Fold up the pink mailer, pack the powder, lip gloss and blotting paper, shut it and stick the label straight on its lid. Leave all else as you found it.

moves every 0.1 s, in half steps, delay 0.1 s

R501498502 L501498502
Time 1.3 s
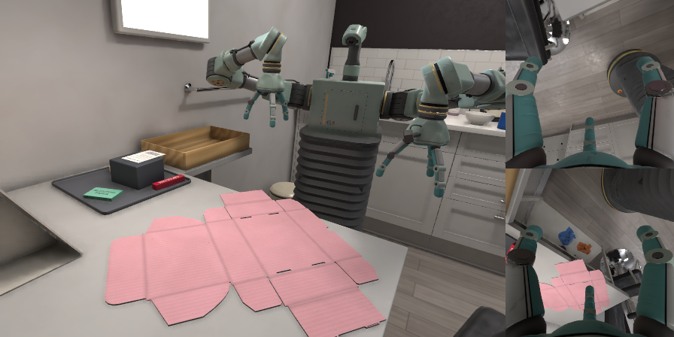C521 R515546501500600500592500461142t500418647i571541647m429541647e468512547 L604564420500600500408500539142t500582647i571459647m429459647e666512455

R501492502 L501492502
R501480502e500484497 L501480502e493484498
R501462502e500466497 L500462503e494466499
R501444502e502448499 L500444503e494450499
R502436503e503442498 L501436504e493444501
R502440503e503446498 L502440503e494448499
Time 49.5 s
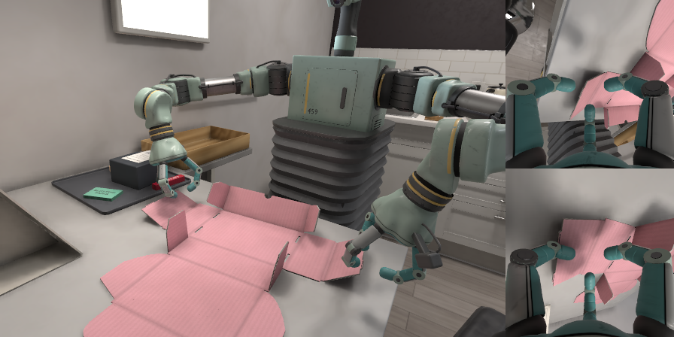C521 R456587426530593478574463444046t500469633i527515633m473515633e436529509 L553582354470593522412482456046t500531633i527485632m473484633e635521371

hold
Rt500501500
hold
Rt500501499
Rt500500499
hold
R500498500
Rt500500501
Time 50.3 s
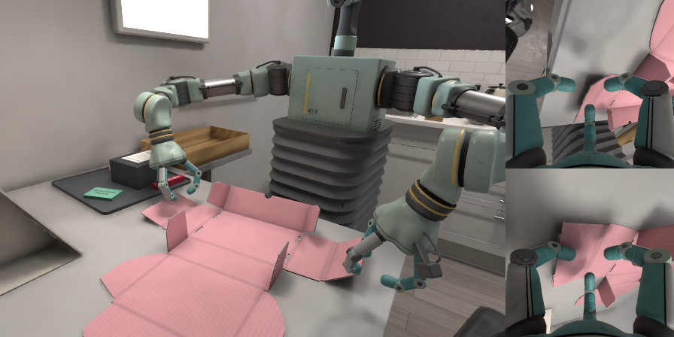C521 R456589426530593478574462444046t500469632i527515633m473515633e436530510 L553583354470593523411481458046t500531633i527485632m473484633e635522371

hold
R501498502
hold
Rt500499500
R480500497500488500500 L504498522500494500500
R442506487500466500500 L510500555500484500500
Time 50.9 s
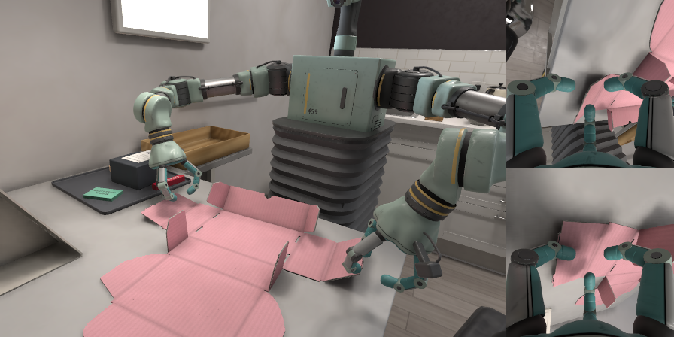C521 R455589426530593478574462445046t500469633i527515633m473515633e436530510 L553583354470593522411481458046t500531633i527485632m473484633e635522371

R425510482500458500500 L516504586500474500500
R446514486 L521504603500468500500
R481518495498486501500 L516518589500472500500e543508517
R502520499 L505538559
R512518499 L492546532
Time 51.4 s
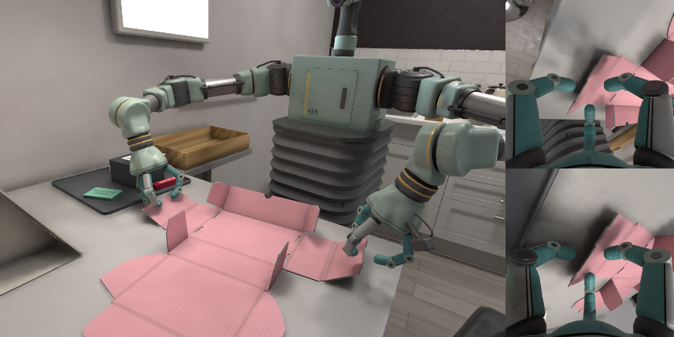C521 R446592423534593484584462460046t500469633i527515633m473515633e437529502 L556585370466593516420481443046t500531633i527485632m473484633e645523375

R521512491500500500500 L476532518
R530506487 L468514517
R536502485t500501500 L463502518
R537498486 L469498516
R533492490
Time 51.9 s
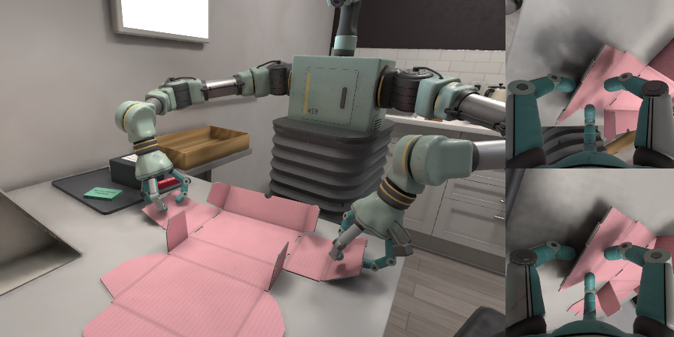C521 R450594421533593484584463460046t500469633i527515633m473515633e438530501 L551591374466593516421481442046t500531633i527485632m473484633e641526374

R537484489 L483496511
R549476482 L469494516
R558464478 L457484523
R556452477 L456468521
R551440481500504500500 L461452512i499500500
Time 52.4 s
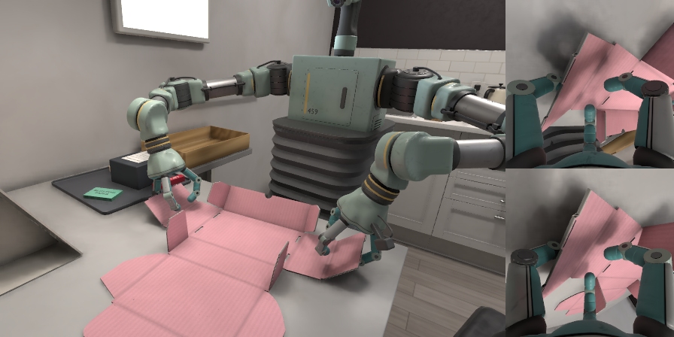C521 R460590417534593484584463461046t500469633i527515633m473515633e439530497 L545590377466593516421482442047t500531633i528484633m473484633e636527372

R551436484500508500500 L467442503500506500500
R559440485500512500500 L468440492500510500500i498501500
R564448481500514500500 L465442484501516502500
R570454476499516498500t500503499 L458446485501518502500i495503499
R569460472499516498500 L451452489500518500500
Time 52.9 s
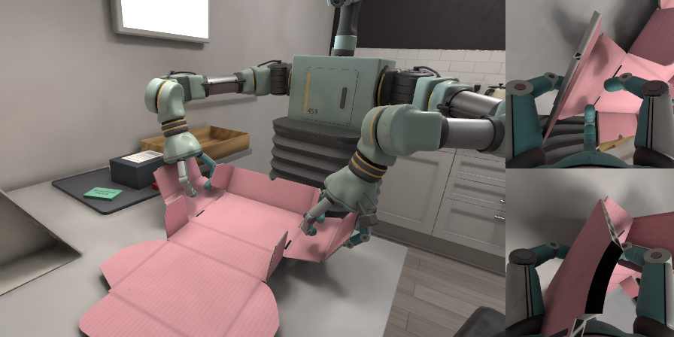C521 R471578413532593482581463454048t500466634i527515633m473515633e439525494 L538579376467593518418482446049t500531633i530482634m473484633e628523370

R572464469499514498500t500504498 L444458500500518500500i494504498
R573470467500514500500t500504498 L441466505498518501500
R572478465500512500500t500504498 L441476512500516500500
R571484461500512500500 L445486517500512500500i495503499
R565490463t500505498 L456492519500508500500i494504498
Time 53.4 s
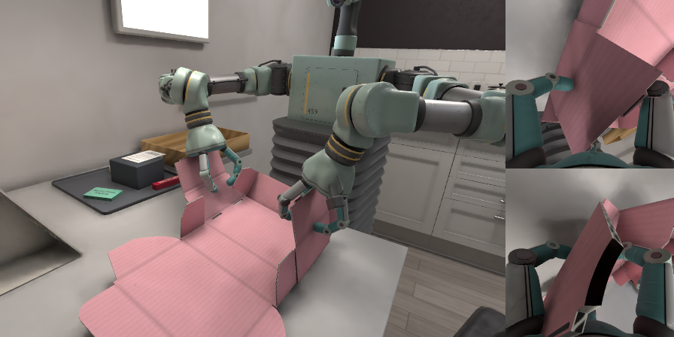C521 R485572405530593478576463446047t500467633i527515633m473515633e443524485 L526572376470593522412482457048t500531633i530483634m473485633e616518368

R548494471500506500500t500505497 Li493504497
R531496481t500506497 L491496507500502503500i493504497m501500500
Li493504497
L499498506i493504497
R501498502499500498500t500505498
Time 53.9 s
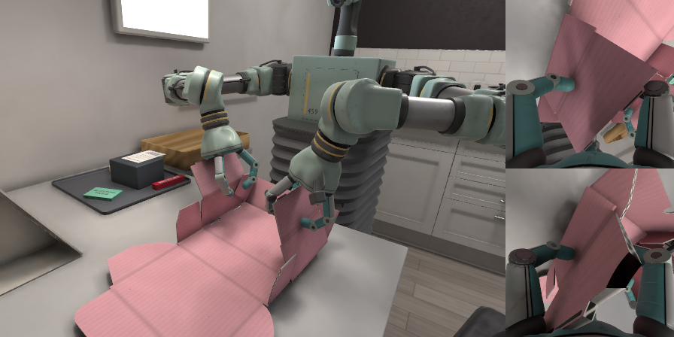C521 R493571400529593478574463443046t500468632i527515633m473515633e447523477 L522571378470593523411481459047t500531633i528484633m473485633e610518368

R484496512 L515498493
R456494534t500505499 L544494471i493504497
R429492555 L572492449
R414492569t500502500 L588492437500500500500
R411488571t500500501 L591488435i499500500
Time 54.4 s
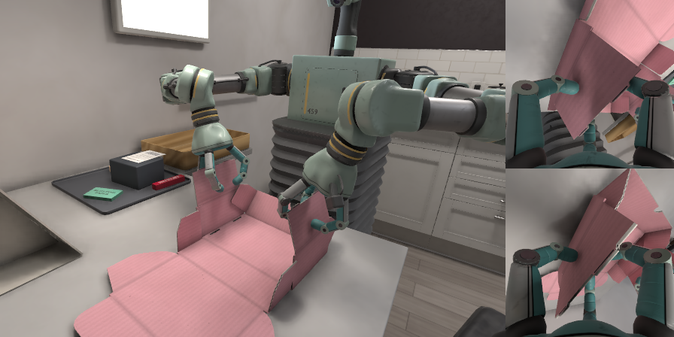C521 R485571406530593477574463443043t500473631i527515633m473515633e444523483 L529571372470593523411481459042t500531633i522488630m474485633e615517368

R413482570t500499501 L590480436i504498502
R427466549501500502500t500497501 L567464453500496497500t500501500i506496503m498499500
R451448518501500504500 L528446484499488496500
R471442479503500510500t500499500i499500500m501500500 L487442513498478491500t500503502i506497504m496498503
R480452447505500516500 L460452533497470487500
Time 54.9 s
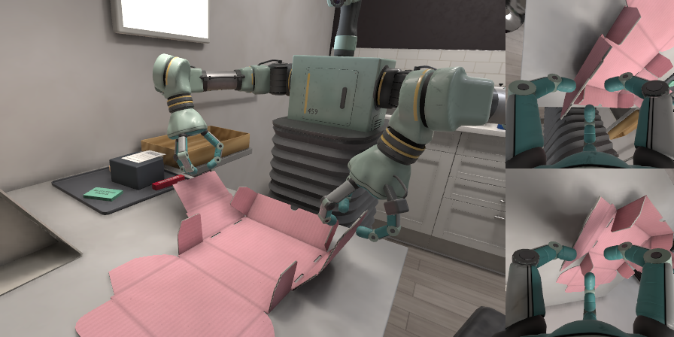C521 R470565416529593477574464443045t500470633i527515633m474515633e437519498 L543564362470593522412482456048t500532633i527484633m472484633e628514369

R479466427507502522500t500501500i498499500m501499500 L449466542498464484500t500504505i505497505m496498505
R478478416508502524500 L445476547498460484500t500504505
R485494415507502525500t500502500i498499499m502499499 L445480547498458484500t500505505i504497506m496498505e431472495
R492514418508502527500t500504499i495497498m505497498 L445484547498458484500t500503503i503498505
R503534425506502528500t500502499i498499499m502499499 L447490546498460484500t500503504i504497507m497498506
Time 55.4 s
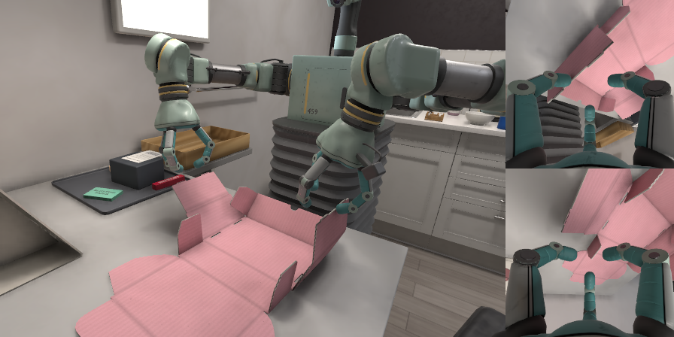C521 R465560400514598483578478441041t500472633i525514632m475514632e444509481 L532558370476596513426491434062t500538640i535480641m466481640e618508368

R509550433506502528500t500503498i496498498m504498498 L448502548498460484500i503497505
R515560438505502526500t500500501i500500501m501500500 L450514544499460486500t500505504i504497505m497498504
R518566441506502524500t500502500i497498499m503498499 L453526544499458486500t500504503
R515554453505502519500t500500501i500500501m500500501 L456534541498458484500t500505502i504497502m496498501
R509532473i501501501m499501501 L458540540498458484500
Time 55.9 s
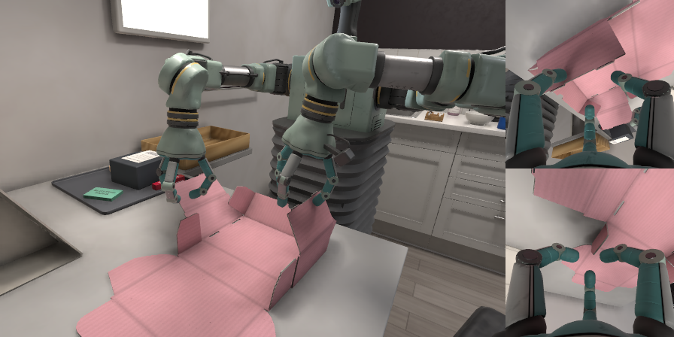C521 R467572385495599488579497439033t500475632i521512631m479512631e457510464 L522561379485599506448497415075t500544646i541476648m461478646e602505369

Rt500499501 L458542540498460484500t500505500i504497500m496498500
L456544541496460485500
Rm499500501 L459550539496460485500t500507500i502497499m496497500
L463556534497460487500i501498499m497498501
L470574526499466488500t500505501i498498499
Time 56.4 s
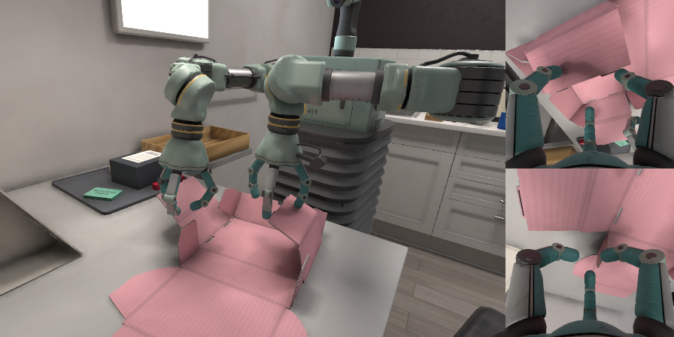C521 R467575383492599489579500439036t500474633i522513632m478513632e461512459 L513570387496600501475500403089t500551646i549474648m457475646e586508371

L481604517
L491604512t500497500i498499500m504502500
L498572507t500490499i493503500m510506499
Lt500485498i487508499m516509497
Lt500502500i501502500m496498500
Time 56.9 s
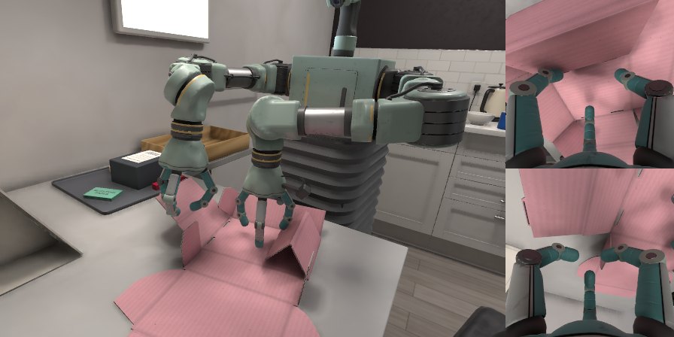C521 R467575383492599489579500439036t500474633i522513632m477513633e461512459 L509588390501600500487501401078t500547646i542474647m461478646e577519374

Li506499500
Li510497500
Li508497500
Li507497500
hold
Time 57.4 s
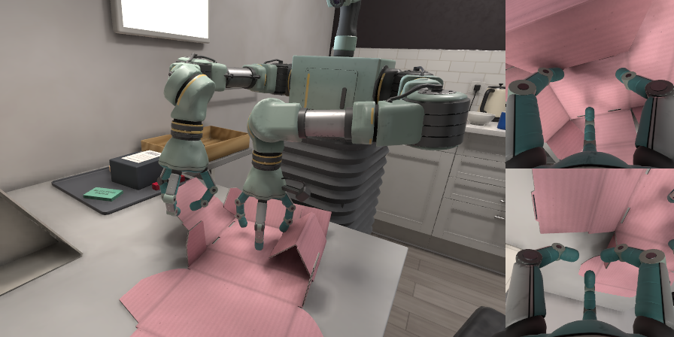C521 R467575383492599489579500439036t500474633i522513632m477513633e461512459 L510588390500600500486500401087t500551647i545475646m456474647e578520374

hold
hold
Li501499501
R522498483500484500500 L495496504
R555498447500458500500 L488492507i500500501
R571498435500448500500 L477486510i499500500
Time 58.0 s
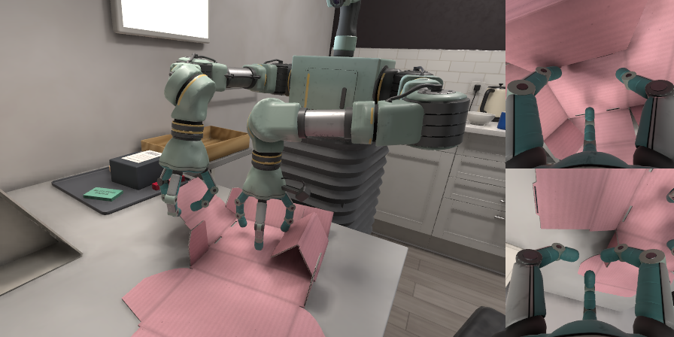C521 R468575381492599489582500443036t500474633i522513632m477513633e462512459 L509588390500600500486500401090t500552647i548473647m455474647e578520374

R553498451 L473484511
R525496480498482501500 L473482511i499501500
R506496498 L474484512i499501500
L479486512i498501500
L486490508
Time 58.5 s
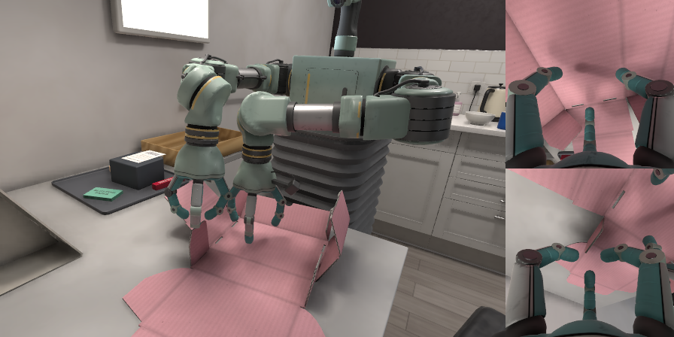C521 R477575373495599487592500461036t500474633i522513632m477513633e471512451 L504585392500600500486500401088t500552647i546474647m455474647e572519376

L495494504
hold
hold
hold
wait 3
R501496504
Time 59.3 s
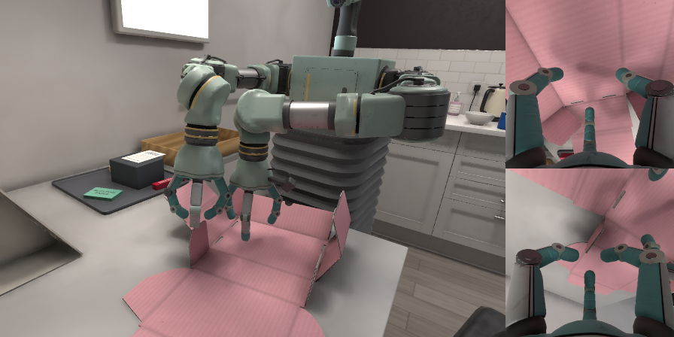C521 R477574373495599487592500461036t500474633i522513632m477513633e471512451 L503585392500600500486500401088t500552647i545474647m455474647e571518377

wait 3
R501518504t500501500 L527506499500486500500
R504538505t500504498i496498498m504498498 L554516494500474500500
R504554505t500504500i497498500m503498500 L574524491500462500500
R505554504t500503499i496497499m504498498 L577526491500462500500
R504546505500502500500t500507496i490494494m510494494 L559532495500472500500
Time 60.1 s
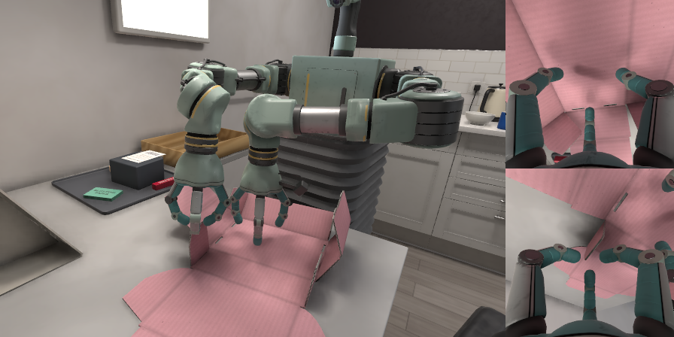C521 R477580373495599487592500461030t500477632i520512632m480512632e471516451 L509587391500600500498500400088t500552647i545474647m455474647e577520374

R501534504t500503501i497498501m504498501 L536536497500484500500
R501518504t500502502i498499503 L514540502
Rt500501502i499500503m501500503 L504538502
R500500503t500504500i497498501m503498501 L501528502
Rt500505500i496497500m504497500 L502528503
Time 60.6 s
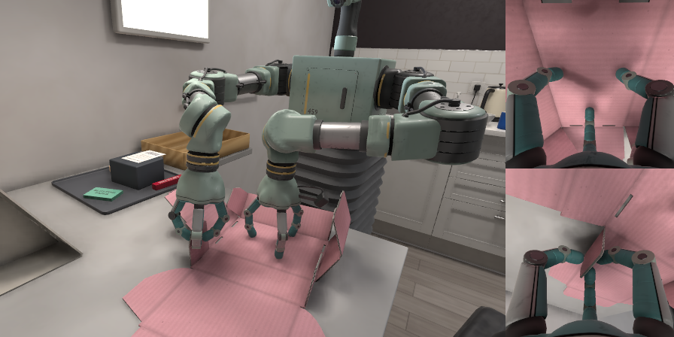C521 R477587374495599487592500460019t500482633i515509633m485509632e471520451 L517593390499600501511501401088t500552646i546474646m456474646e584525372

Rt500505500i496497500m504497500
Rt500504500i496498500m504497500 Lm499499501
Rt500504500i495498500m504498500
Rt500499500i495497500m505498500 Li498499502m498499501
Rt500499500i495497500m500500499
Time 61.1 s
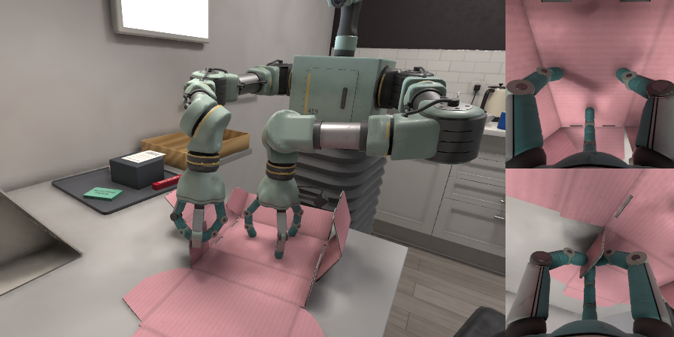C521 R477587374495599487592500460006t500488633i509506633m491505633e472521451 L517593390499600500512501401088t500552646i546475646m456475646e584526372

Rt500503498i496497497m503497497
Rt500511493i489493489m511493490 Lt500500501
R500498503t500516489i483489481m519489483 Lm498498502
R503492508497500502500t500517487i481487479m520488480 Li497498503m497498502
R507486515495500504500
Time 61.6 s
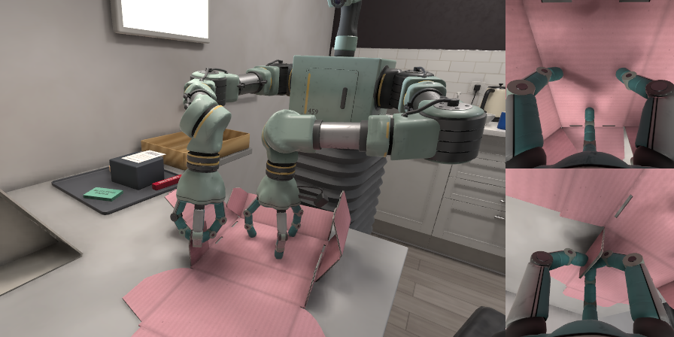C521 R477587374495599487592500460001t500489632i505505632m494505631e472521451 L517593390500600500512500401088t500552647i546474646m456474646e584525372

R511480527489500506500t500516488i482487481m519487481
R518476537486500505500
R520478545485500507500i482487480 Lt500501500
R522482551483500508500 L502530503t500502500m496499501
R524488557483500508500t500516487 Li496499501m495500501
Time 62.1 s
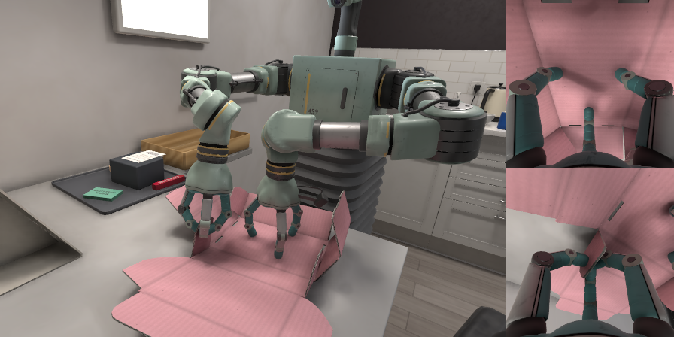C521 R480584378491597479592500460000t500490632i504505632m493505632e464519457 L517593390500600501511501401087t500550647i546474647m457473647e584525372

R525498559482500506500 Lt500503500
R525510559482500506500 Lm495501501
R524518557484500505500 L504530502497498500500m494501500
R521526550486500505500 Lt500504500i495499501
R516528541488500504500 L503520500
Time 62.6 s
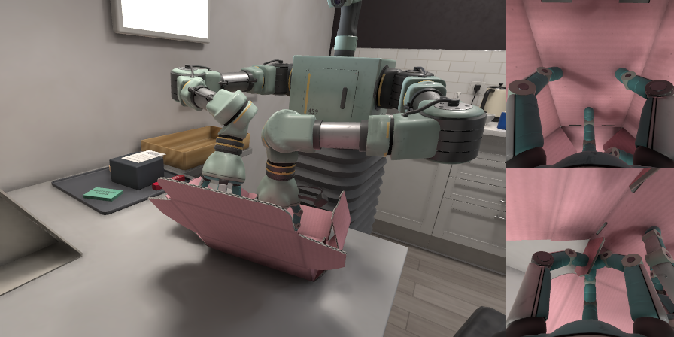C521 R484583388485593466592500461000t500490632i504505632m493505632e455520466 L517593390500600501511501401088t500551647i546474647m456473647e584526372

R512524526 L503476500m494501501
R507516515 L502424499m494501501
L500372500t500500501m496501501
L501340502t500498500i502501499m503500499
L516340501500500503500i503501499
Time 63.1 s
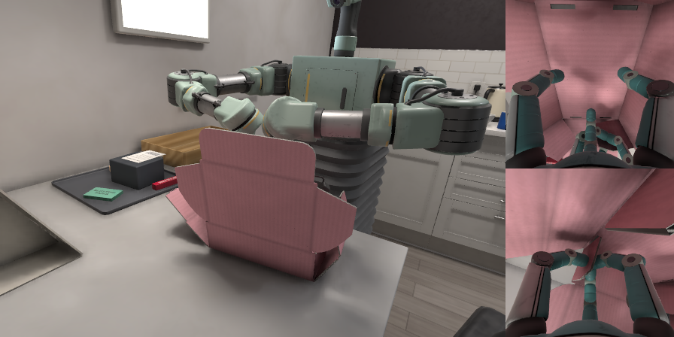C521 R486586392484590460592499461000t500490632i504505632m493505631e452522470 L517584390500600500511500401091t500554647i542473648m450474647e584519372

L532348493502498509500m502498499
L571376481506496521500t500499500m501498500
L608408467512494531500m501500500
L635436456515494539500
L649452454516494543500i499501500
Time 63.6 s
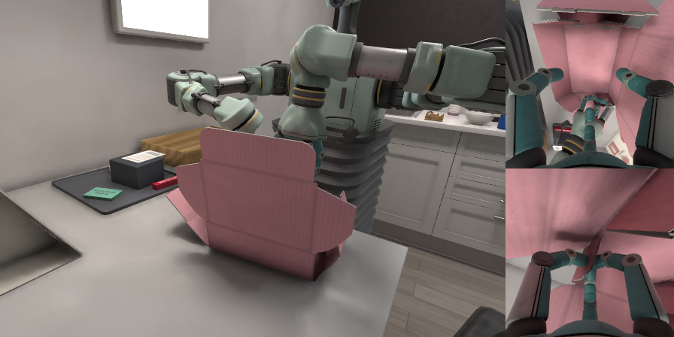C521 R486586393484590460592499461000t500490632i504505632m493505631e452522470 L526555387490599503513504401088t500552647i544474647m455474647e600504369

L654470457514492545500t500499500i500501500
L656490463513492543500i499501500m501501500
L652518471514492545500t500496500i495503500m506503500
L639544481515492546500t500499500i499500500m501500500
L600584501517492548500
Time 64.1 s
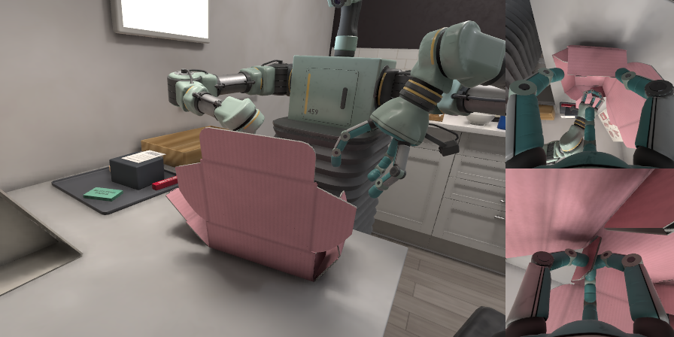C521 R486586393483590460592500460000t500490632i504505632m493505631e452522470 L557550378458590512514520403084t500550647i543475647m457475646e649514376

L556618520515492546500m499499500
L518642537514492545500i501500500
L502642539513492540500
L499600528509492528500
L500552513
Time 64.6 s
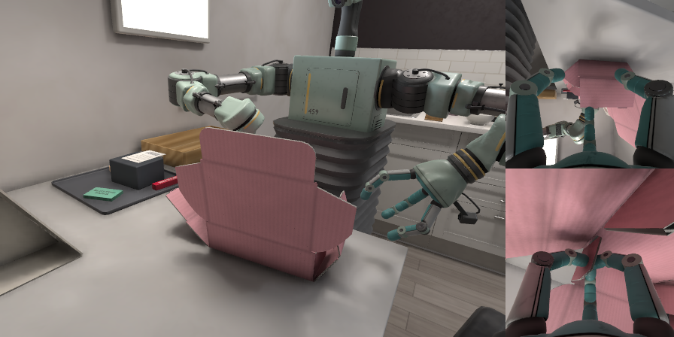C521 R486586393483590460592500460000t500490632i504505632m493505631e452523470 L569573382431569520509536407084t500550647i543475647m457475646e675520394

hold
hold
hold
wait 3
L497498502
hold
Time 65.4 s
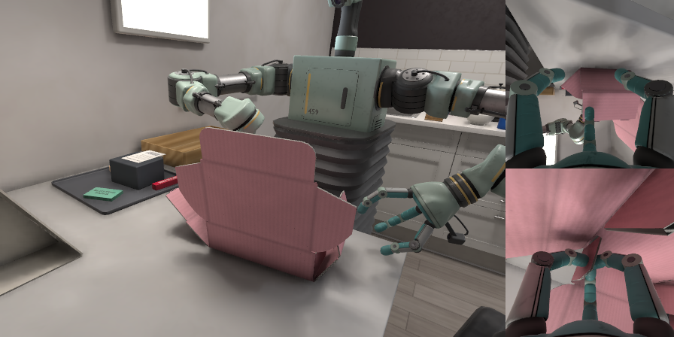C521 R486586393483590460592500460000t500490632i504505632m493505631e452523470 L569580383426564519510538408084t500550647i543475647m457475646e676521395

hold
L498496501
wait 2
L472502516501498504500
L444508533502494509500
L424512549503490513500
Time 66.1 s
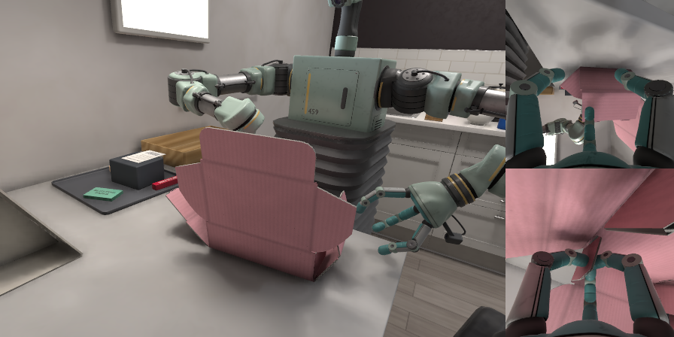C521 R486586393483590460592500460000t500490632i504505632m493505631e452523470 L567580384425563519510539408084t500550647i543475647m457475646e675521395

L419510555502486516500e464534470
L419506555502486516500e454536467
L421500551503488513500t500497500i498501500m502502500
L438496535502490509500t500495500i494503500m506503500
L459496519501490504500t500489499i486508498m514508498
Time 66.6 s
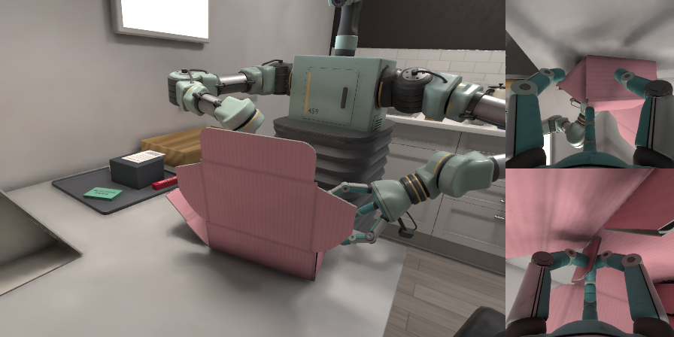C521 R486586393483590460592500460000t500490632i504505632m493505631e452522470 L550582394418555513513541410082t500549647i542476647m457476646e667529388

L476494501500490500500t500492499i488506499m512506499
L484494495500490500500t500491499i489506498m511506499
R502510506 L488494491500490500500t500494498i491504497m508505498
R505512506 L487494490500492500500t500496499i495502498m504503499
R507516509 L487494490500492500500t500498500i499500500m500502500
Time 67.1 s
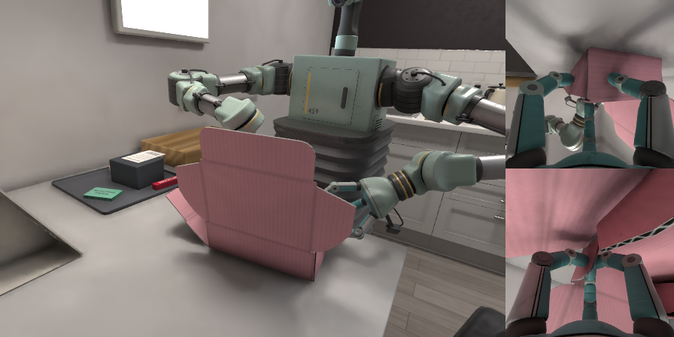C521 R487586393483590460592500460000t500490632i504505632m493505631e452523470 L546581394416554508519542411056t500538645i530483644m470482645e663533387

R507518509 L486494488500492500500t500499500i501499501m499501500
R509520511 L486494488498492501500
R510518510 L486494488499494498500t500498499i499501499m500501499
R510516510 L485498491499496488500i498501499
L485504494498496474500
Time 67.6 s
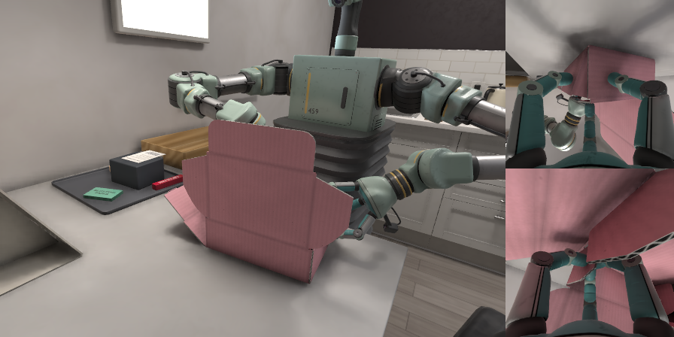C521 R487589394483590461592500460000t500490632i503505632m493505632e452524470 L544580391416555503525542413058t500539645i532482645m469482644e662535386

L486508498498498458500m501500500
L486512501498500446500
L488518504500500437500e394484441
L491526505501498433500t500499500m506504500e378478440
R506506505502498499500 L494534505500498432500i496501499m507505501
